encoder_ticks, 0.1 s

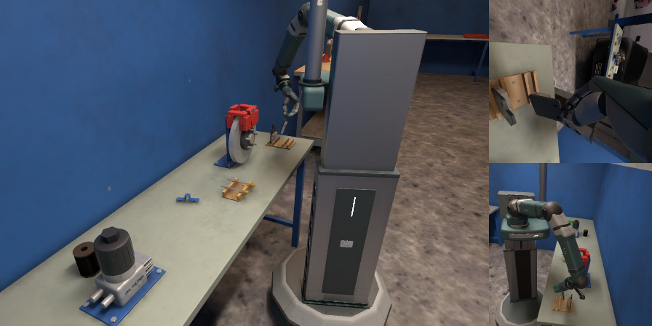R joints -29 69 76 78 107, 418 232 172, -64 30 -70, -13 -95 -29, 0, tips 16 41 124, 21 55 125, 6 54 125. Torso joints 809. Base. Camera -1090 285 671, 88 10 -46, 10 -99 -1
1716,2833,2909,2936,3262,0,16,41,124,21,55,125,6,54,125,809,0,0,2048

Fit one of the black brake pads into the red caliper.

1710,2775,2973,2878,3172,0,22,85,95,19,26,109,5,38,116,809,0,0,2048
